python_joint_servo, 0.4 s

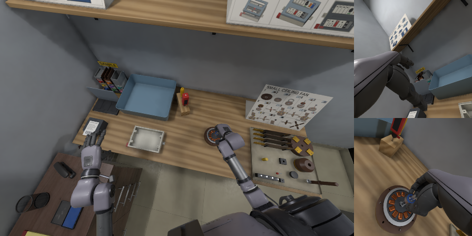R joints -22 15 110 -1 -52 25, 361 -365 105, 1 0 -100, 97 -25 1, 24, tips 14 25 124, 22 64 125, 5 63 125, -12 43 56, -28 40 51. L joints -25 17 131 12 -23 4, 448 280 328, 70 -12 -71, -70 12 -71, 96, tips 15 12 123, 26 -105 124, 5 -106 125, -16 -106 122, -40 -102 103. Torso joints 625. Base. Head -18 66. Camera 217 -18 915, 39 -13 -91, -31 -95 0
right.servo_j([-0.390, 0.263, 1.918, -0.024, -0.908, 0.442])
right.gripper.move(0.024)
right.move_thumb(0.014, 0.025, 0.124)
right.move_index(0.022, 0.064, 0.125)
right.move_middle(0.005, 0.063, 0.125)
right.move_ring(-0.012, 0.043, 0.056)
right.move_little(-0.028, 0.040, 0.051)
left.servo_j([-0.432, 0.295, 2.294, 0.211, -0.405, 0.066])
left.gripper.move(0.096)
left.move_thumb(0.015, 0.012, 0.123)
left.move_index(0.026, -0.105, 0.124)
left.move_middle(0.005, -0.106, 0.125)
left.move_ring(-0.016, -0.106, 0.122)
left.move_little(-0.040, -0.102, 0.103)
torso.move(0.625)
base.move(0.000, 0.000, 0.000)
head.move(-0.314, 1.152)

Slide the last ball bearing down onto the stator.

right.servo_j([-0.363, 0.224, 1.774, -0.049, -0.788, 0.426])
right.gripper.move(0.009)
right.move_thumb(0.015, 0.038, 0.121)
right.move_index(0.021, 0.058, 0.124)
right.move_middle(0.005, 0.056, 0.123)
right.move_little(-0.027, 0.040, 0.052)
head.move(-0.312, 1.152)
